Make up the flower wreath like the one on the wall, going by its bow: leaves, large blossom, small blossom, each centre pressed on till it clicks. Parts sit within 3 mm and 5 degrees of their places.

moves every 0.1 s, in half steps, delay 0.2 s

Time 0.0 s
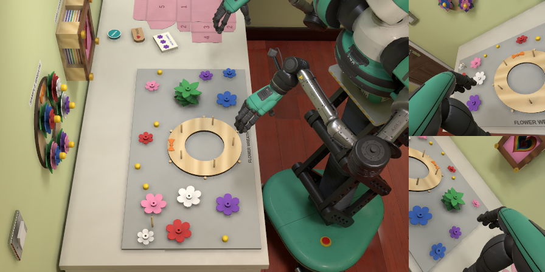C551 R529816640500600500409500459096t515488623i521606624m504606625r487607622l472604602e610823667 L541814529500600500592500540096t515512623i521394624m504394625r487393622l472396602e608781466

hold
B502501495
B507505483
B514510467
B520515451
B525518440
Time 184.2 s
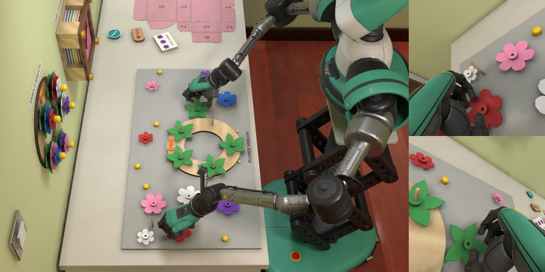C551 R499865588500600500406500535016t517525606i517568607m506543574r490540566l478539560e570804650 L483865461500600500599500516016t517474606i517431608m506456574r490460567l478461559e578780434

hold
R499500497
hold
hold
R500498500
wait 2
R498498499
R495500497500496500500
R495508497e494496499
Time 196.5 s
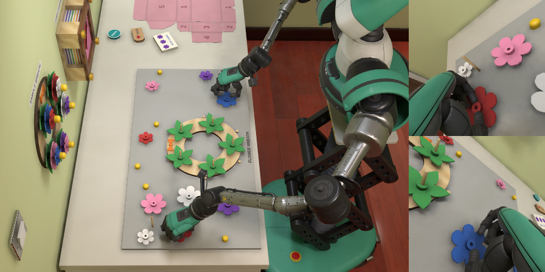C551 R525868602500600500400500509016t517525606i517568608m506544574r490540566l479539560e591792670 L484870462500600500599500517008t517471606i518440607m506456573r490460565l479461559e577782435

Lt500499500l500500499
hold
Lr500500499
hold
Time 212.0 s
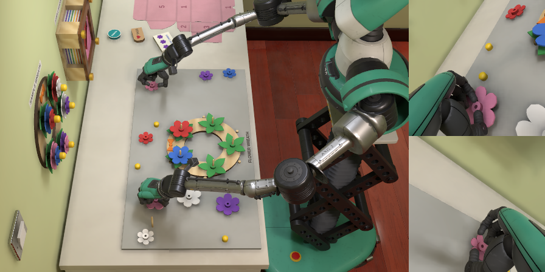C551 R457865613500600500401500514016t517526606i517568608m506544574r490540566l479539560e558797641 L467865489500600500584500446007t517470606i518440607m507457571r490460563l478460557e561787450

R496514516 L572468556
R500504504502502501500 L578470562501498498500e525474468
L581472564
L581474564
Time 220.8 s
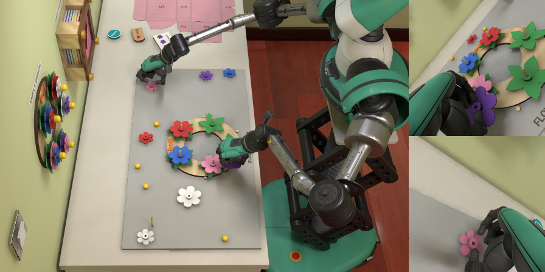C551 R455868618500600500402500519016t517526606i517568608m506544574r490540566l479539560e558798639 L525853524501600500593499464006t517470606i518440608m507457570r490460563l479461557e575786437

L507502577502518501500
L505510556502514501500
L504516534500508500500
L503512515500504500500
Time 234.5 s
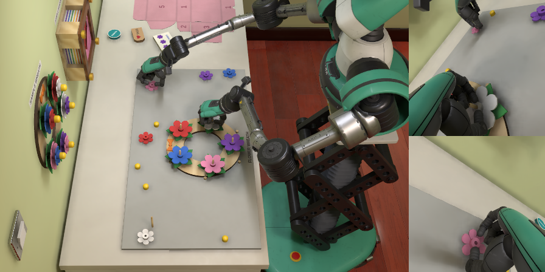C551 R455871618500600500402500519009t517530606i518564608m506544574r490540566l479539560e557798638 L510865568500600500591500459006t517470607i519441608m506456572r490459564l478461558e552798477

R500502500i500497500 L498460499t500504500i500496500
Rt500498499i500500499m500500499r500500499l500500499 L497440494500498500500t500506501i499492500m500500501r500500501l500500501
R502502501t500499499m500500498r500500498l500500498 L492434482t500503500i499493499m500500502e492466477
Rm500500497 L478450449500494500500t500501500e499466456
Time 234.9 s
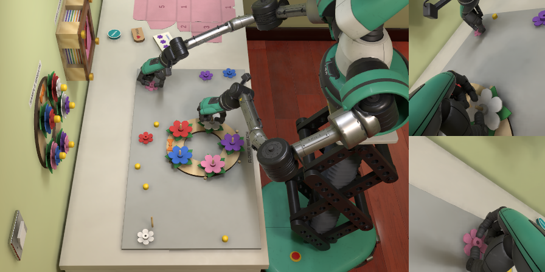C551 R454871618500600500402500519008t517530606i518561608m506544574r490540566l479539560e557798637 L509857568500600500592500460013t517474607i519436608m506456572r490459564l478461558e551795475

Rt500501500i500498500r500500498 L465470419500490500500i499499499r500501501l501500501e513474441
Rm500500498l501500499 L458484403501488498500i499500500m500500501e523480435
L454488401501488498500e525480439
L456492402498488499500e527482444
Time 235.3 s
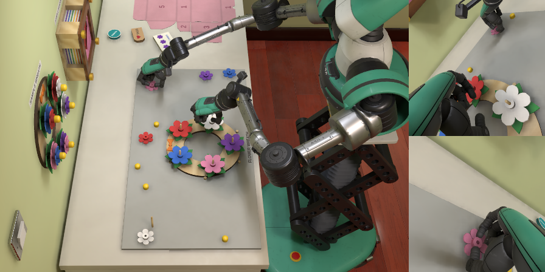C551 R455872618500600500402500519008t517530606i518561607m506544571r490540563l479539558e557798637 L503850553500600500594500466016t517475607i517431607m506457574r490460566l479461559e553789464

L458492403498488499500e527484448
L458494403500488500500e530484450
R500498500 L457496400500488500500e529484457
R501490498 L455496399500486500500e525482464
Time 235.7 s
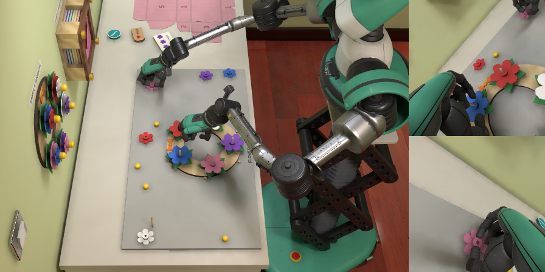C551 R455872618500600500402500519007t517530606i518560607m506544571r490540563l479539557e557799638 L493848532500600500597500474016t517475607i517431608m506457574r490460566l479461560e559786452

R506480494 L457498400500486500500
R518468485499494502500 L458500403499488502500
R530462471499490502500 L458502403499488502500
R548464456500486500500 L459504401500488500500
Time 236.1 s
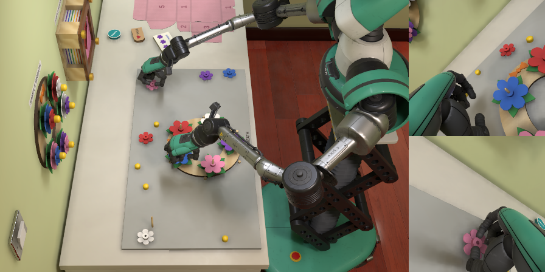C551 R456868616499600500402499517007t517530606i518561608m506544571r490540563l479539557e558798641 L483848511500600500599500484016t517475607i517431608m506457574r490460566l479461560e564783445

R559466444501482498500 L459504401500488500500
R566468436501480498500 L457508400500486500500
R571470430498480499500t500501500i500498499 L458512403500486500500e502494497
R574476429498480499500 L458516403497488501500e497494501
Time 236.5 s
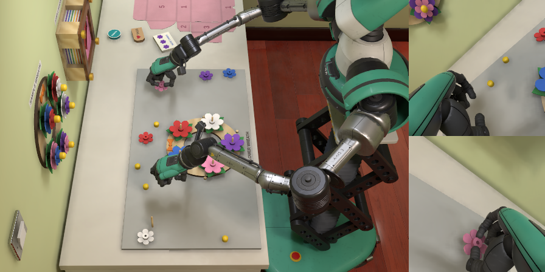C551 R468861605499600501400499505007t517530606i518561608m506544571r490540563l479539557e563797649 L474849490500600501600500493016t517475607i517431608m506457574r490460566l479461560e568782442

R574478429501480498500 L458520403497488501500
R572480428501480498500e509496512 L460528407500488500500
R573482426500478500500e505496507 L462536412500488500500
R575486427500478500500 L469544428499488502500
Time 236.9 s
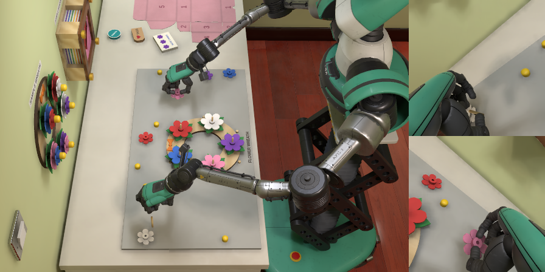C551 R483856589499600500400499491007t517530606i518560608m506544571r490540563l479539557e567796653 L465854470501600500600499502016t517475607i517431608m506457574r490460566l479461560e566782443

R575488427499480497500 L477548446499490502500
R575488427499480497500 L487544470499494502500
R575490427500480500500 L493536487499496502500
R575492427500480500500 L497522496
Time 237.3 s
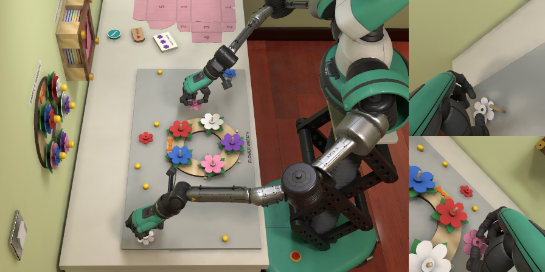C551 R499853573500600500403500476007t517530606i518560608m506544571r490540563l479539557e568798653 L459863457500600500600500509016t517475607i517431608m506457574r490460566l479461560e563787449

R573494426501480498500
R574498425501478498500e487514474
R574504429500480500500e486514472
R565508438498482499500
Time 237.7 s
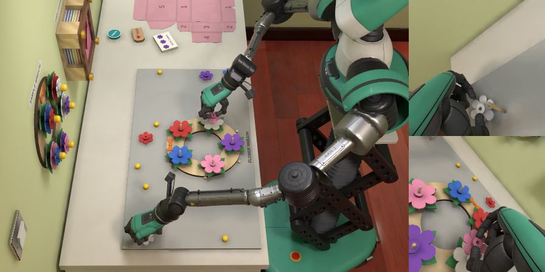C551 R515852557500600500408500461007t517530606i518560608m506544571r490540563l479539557e566801648 L459866457500600500600500510016t517475607i517431608m506457574r490460566l479461560e562788450

R554514448498484499500
R536518465500488500500
R521522479500492500500
R509516491
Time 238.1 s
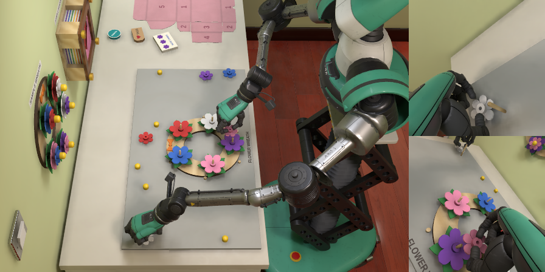C551 R527854546499600500413500451007t517530606i518560608m506544571r490540563l479539557e564805643 L459866457500600500600500510016t517475607i517431608m506457574r490460566l479461560e562788450

R504506497
hold
hold
R500504500t500501499i501497499m500500499r500501499l500501499
R500508500r500501498
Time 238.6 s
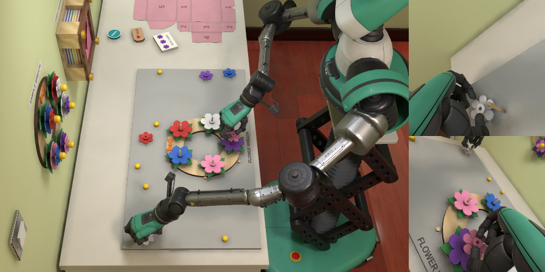C551 R528856545500600500414500449007t517530606i518560608m506544571r490540563l479539557e565806642 L459866457500600500600500510016t517475607i517431608m506457574r490460566l479461560e562788450

R500510500t500502499m500500498l500501498
R500508500
R500510500
R500510500
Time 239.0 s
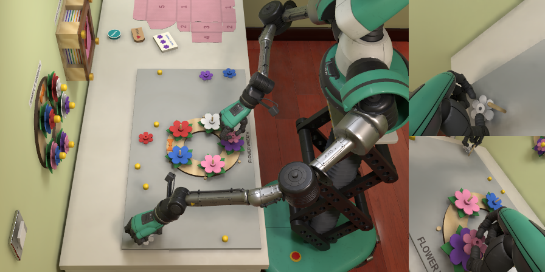C551 R528858545500600500414499449006t518531606i519560608m507544569r490541561l479540555e565807642 L459866457500600500600500510016t517475607i517431608m506457574r490460566l479461560e562788450

hold
R500502500
hold
hold
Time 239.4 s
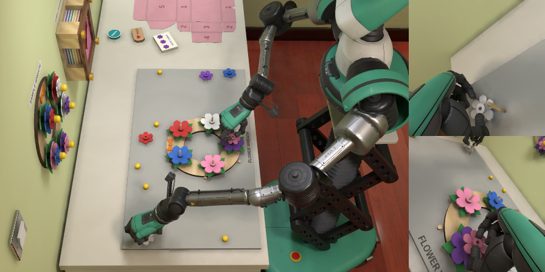C551 R528860545500600500414499449005t518531606i519560608m507544569r490541561l479540555e566807642 L459866457500600500600500510016t517475607i517431608m506457574r490460566l479461560e562788450

R500506500498496499500
R499512502497494501500i500498499
R499516502495494502500t499500500
R499516502495494502500i500499500m500500501r500500501l500499501
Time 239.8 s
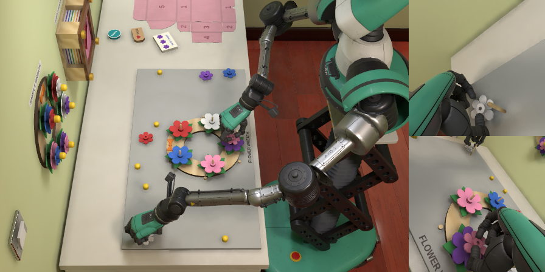C551 R528861545500600499415499448005t518532606i519559607m507544569r490541561l479540555e566807643 L459866457500600500600500510016t517475607i517431608m506457574r490460566l479461560e562788450

R498512499496496503500m500500502
R498506499497498501500r500500502
Rl500500501
R498502499m500500501
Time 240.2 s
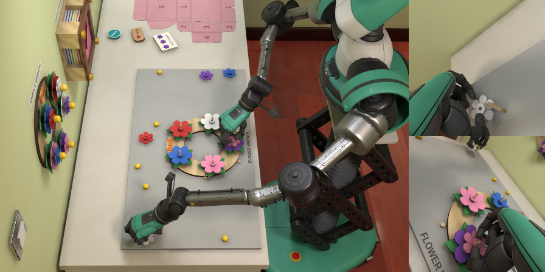C551 R528863545499600495417496445006t517531606i519559608m507543570r490541562l479539556e568808644 L459866457500600500600500510016t517475607i517431608m506457574r490460566l479461560e562788450

Rt500500499
Rm500500501l501500501
R498502499500498500500r500499501
R500500500499492502500
R500496500499486502500t500501501
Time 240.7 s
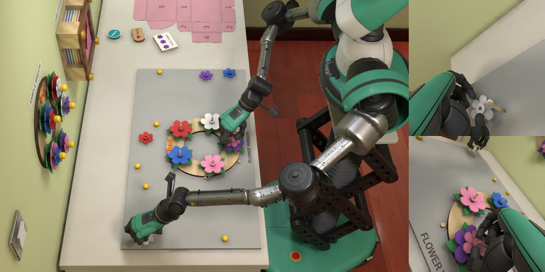C551 R528863545499600495417496445007t517530606i519559608m507543571r490541563l479539557e568808644 L459866457500600500600500510016t517475607i517431608m506457574r490460566l479461560e562788450

R500496500502482501500
R500498500502482501500
R499502497500488500500t500500499m500500501
R499504497
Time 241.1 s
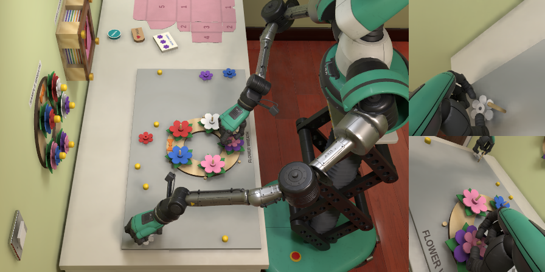C551 R528863545498600495423496436006t518530607i519559608m507543571r491540564l479539558e567805646 L459866457500600500600500510016t517475607i517431608m506457574r490460566l479461560e562788450

hold
hold
hold
R500496500500488500500t500503499m500500499r499500499
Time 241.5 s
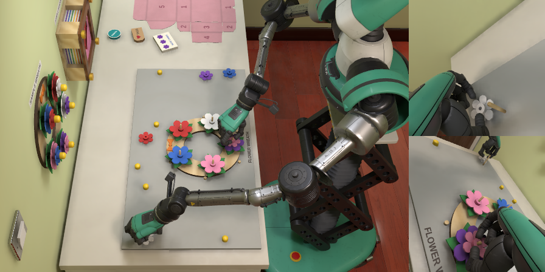C551 R528863544499600495425496434007t518530606i519559608m507543572r491540564l479539558e567805646 L459866457500600500600500510016t517475607i517431608m506457574r490460566l479461560e562788450

R500490500499480502500i500498499m500500498r499501498l500500498e488476509
R500490500499484502500t500503499m500500497e490480506
Rm500500497r500501498l500500498
Rr500501498l500501498
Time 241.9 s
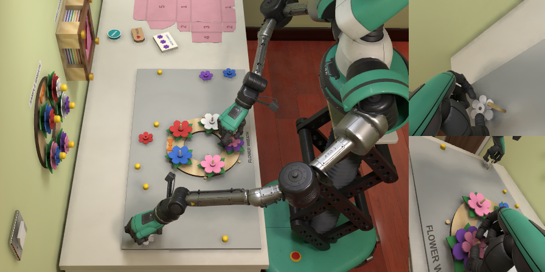C551 R528862545498600495432495427006t518531607i518559608m507543570r490541562l479540556e566802647 L459866457500600500600500510016t517475607i517431608m506457574r490460566l479461560e562789450

Rm500500498
hold
R500502500499496497500t499501499
R500504500498494495500i500498499m500500501l501499501
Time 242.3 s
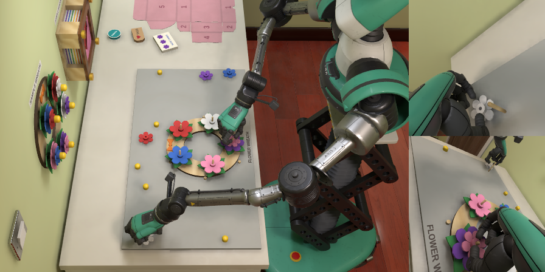C551 R528862545498600495433495426006t518531607i518560608m507543568r490542561l478541555e566802647 L459866457500600500600500510016t517475607i517431608m506457574r490460566l479461560e562788450

R500506500498492495500m500500502r500499501
R500506500497492496500t499500499
R500506500497494496500i500498499m500500502r500499502l500500501
R499504497497496496500l500500502
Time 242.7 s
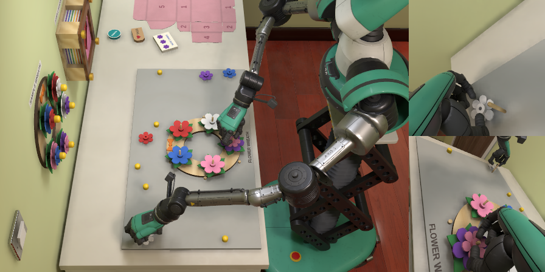C551 R528863545502600493436496423006t518531606i518560608m507543569r490541561l479540555e565801647 L459866457500600500600500510016t517475607i517431608m506457574r490460566l479461560e562788450

Ri500499500m500500502
Rr500500501
hold
Rr500500501 L501500498
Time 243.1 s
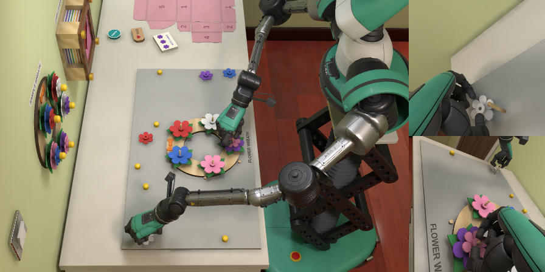C551 R528863544504600492438496422006t517530606i518559608m507543571r490540563l479540557e565800647 L459866457500600500600500510016t517475607i517431608m506457574r490460566l479461560e562788450

hold
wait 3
Rm500500501
hold
hold
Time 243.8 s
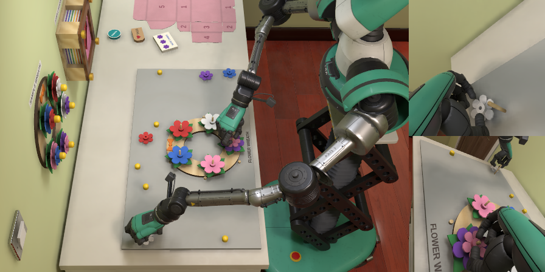C551 R528863544504600492438496422006t517530606i518559608m507543572r490540564l479540557e565800647 L459866457500600500600500510016t517475607i517431608m506457574r490460566l479461560e562788450

R500500500501504498500t500502499i500498499m500500499r500500499
R502494501501510498500m500500498r500501498l500500499
R502492501500512500500t500503499i500497499m500500497l500500498
R502494501500506500500r500501498
Rm500501498r500500498l501501498
Rm500501498
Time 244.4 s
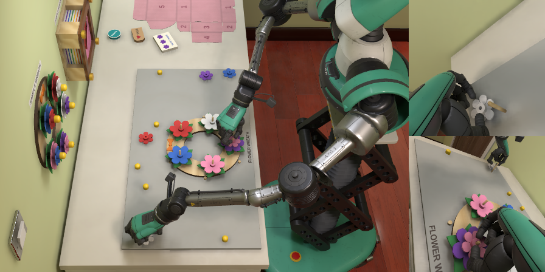C551 R528862544504600492433497426005t517531606i518560608m507543570r490541562l478540556e565801648 L459866457500600500600500510016t517475607i517431608m506457574r490460566l479461560e562788450

hold
R500502500t500501499
R500506500500498500500t500500499i501497498m500500501
R500508500500496500500r500500501l500499501
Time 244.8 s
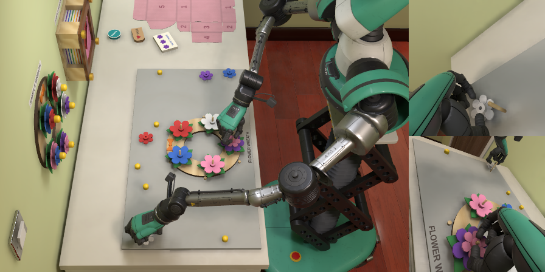C551 R528862545504600492433497426006t517532607i518560608m507544567r490541560l479541555e565801648 L459866457500600500600500510016t517475607i517431608m506457574r490460566l479461560e562788450

R501506498i500498499m500499502
Rr500500502l500499502
Rm500500502
Rr500500502
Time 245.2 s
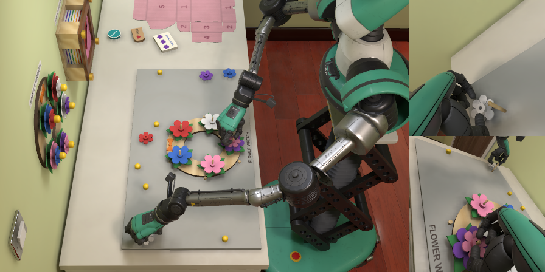C551 R528863544504600492434497425006t517531606i518560608m507543569r490541561l479540556e565801647 L459866457500600500600500510016t517475607i517431608m506457574r490460566l479461560e562788450

Rm500500502
Rl500500501 Lt500499500
R500504500t500499500i500499500m499500500 L498508499500498500500t500495500i501505500
Rt500499500i500501500m500500499r500500499l500500499 L498522499
Rl500500499 L499524497i500505500
Rt500498500i500502500 L498516499t500498500i500505500
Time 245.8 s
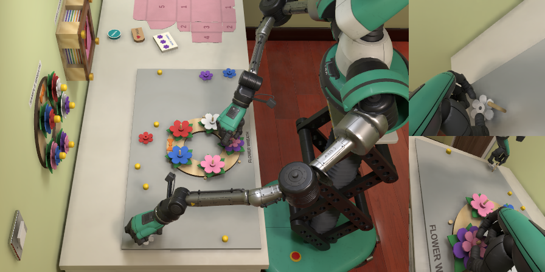C551 R528863544504600492434497425006t517531606i518560608m506543571r490541563l478539557e565801647 L459867457500600500599500511013t517473607i517434608m506457574r490460566l479461560e561790451

R502488501502500501500t500497500i500503500 L500506500i500505500
R502470505503500502500t499496500i499504500 Lt500501500i501505500
R494462527505500503500t500496501i499507500m500500502r500500502l501500501 Li500501500
R485468556505502503500i499505500m500500503l501500502 Lt500500499i500500499m500500499r500500499l500500499
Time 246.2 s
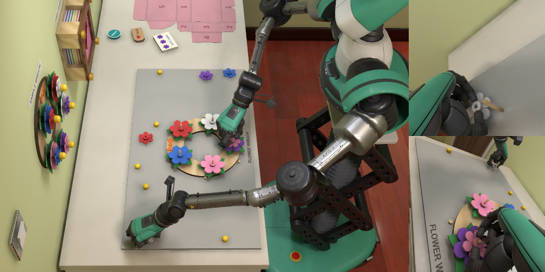C551 R529862545504600493434497425010t517528606i518563608m507543570r490541562l478539556e565800648 L458870457500600500599500511007t517470607i518439608m506457574r490460566l479461560e561791452

R477480581505504503500 Lm500500498r500499498l500500498
R474492595505504503500m499500502r500500502l500500502e534456558 Lm500500497
R472500603506504501500 Lr500499498
R472504603506504501500 Ll500500499
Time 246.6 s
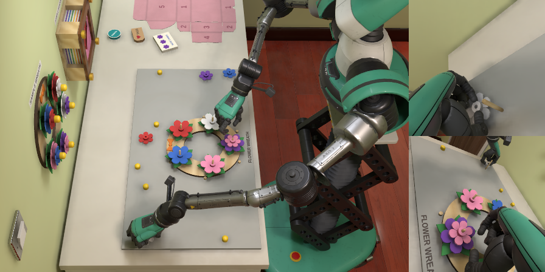C551 R525856558501600497433498426016t517525607i517568608m507543573r490541564l479539558e570793658 L458870457500600500599500511008t517471606i518439607m506457573r490460564l479461558e561791452

R472508603503504502500
R470510602502504501500
R471512605500504500500
R471514605500504500500
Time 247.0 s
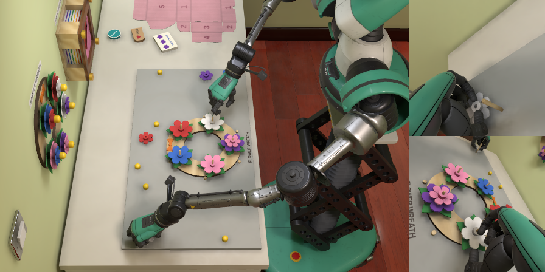C551 R519857580500600500431500428016t517525607i517568608m506543574r490541566l479539559e580785668 L458870457500600500599500511008t517471606i518439607m506457571r490459563l479461557e561791452

R472516603500506500500 L500494500
R471518601 L500482500
R471518601500504500500 L498462499i500501500
R472518603500504500500 L498446499
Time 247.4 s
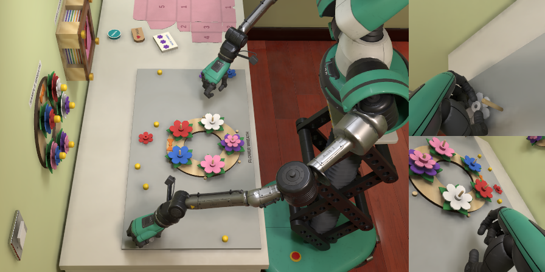C551 R513861603500600500428500431016t517525607i517568608m506543574r490541566l479539559e588780673 L459869457500600500599500511008t517471606i518439607m506457571r490459563l479461557e562790451

R475518594500504500500 L502428505500502500500e510466474
R477520581500504500500 L504414514500506500500e509458471
R482518561 L506410533500510500500t500499500
R487516543502502501500 L512418557501514498500
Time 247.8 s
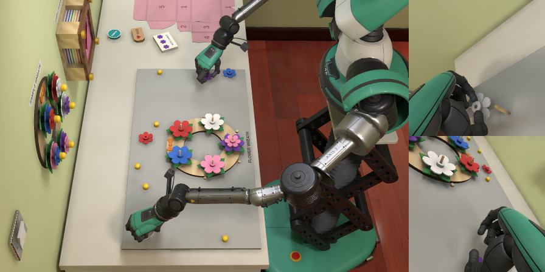C551 R508865624500600499426500433016t517525607i517568608m506543574r490541566l479539559e591779674 L459857457500600500600500510008t517471606i518439607m506457571r490459563l479461557e564783446

R493510526 L516430578501516498500
R499504511 L519444589501516498500i500502500
L521458597500518500500
R500500500 L523470602500518500500e493488505
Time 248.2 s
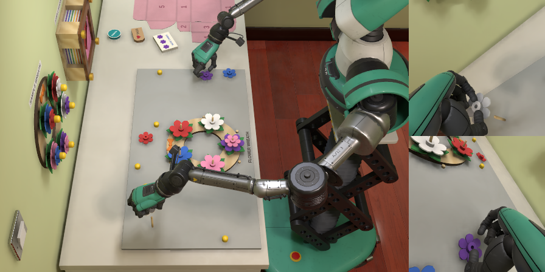C551 R505868632500600500425500434016t517525607i517568608m506543574r490541566l479539559e591780674 L462840470500600500600500499007t517470606i518439607m506457571r490459563l479461557e565778442

R500500500 L522478604501516498500t500499500e483490514
L521484606501516498500e480494519
L523490607501516498500
L525494608500516500500
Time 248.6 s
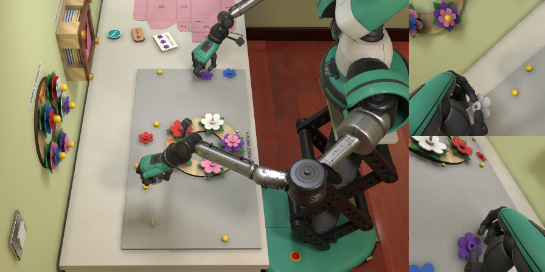C551 R505868632500600500425500434016t517525607i517568608m506543574r490541566l479539559e591780674 L467834492500600499599500487007t517470606i518439608m506457571r490459563l479461557e563776445

L524500605500516500500
L524504605503518499500
L523508607503518499500e471504539
L523512607500516500500
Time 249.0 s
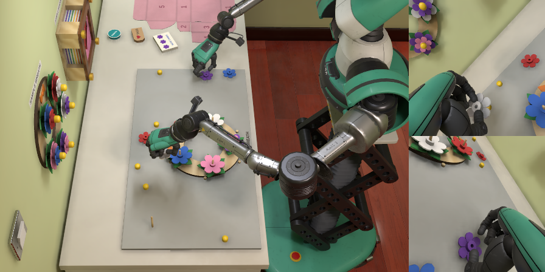C551 R505868632500600500425500434016t517525607i517568608m506543574r490541566l479539559e591780674 L472833515500600500597500475007t517470607i518439608m506457571r490459563l479461557e557778451

L522518604500516500500
L523526602500516500500
L523536598500516500500
L522546595500516500500e479520557
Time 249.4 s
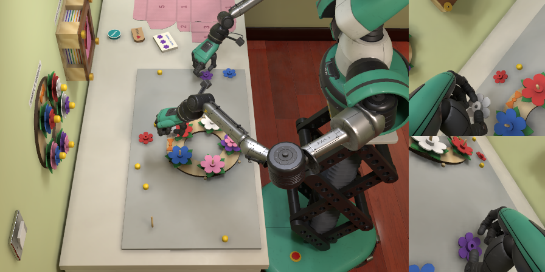C551 R505868632500600500425500434016t517525607i517568608m506543574r490541566l479539559e591780674 L478837537501600500593499463006t517470607i518439608m506457571r490459563l479461557e551780462

L519552581502516501500
L516554562502514501500
L511552538500510500500
L504542518499508502500
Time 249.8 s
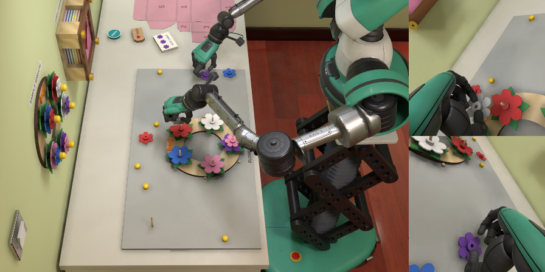C551 R505868632500600500425500434016t517525607i517568608m506543574r490541566l479539559e591780674 L482847556501600500588499452006t517469606i518439608m506457571r490459563l479461557e548786474

L502528505
L502512501
hold
hold
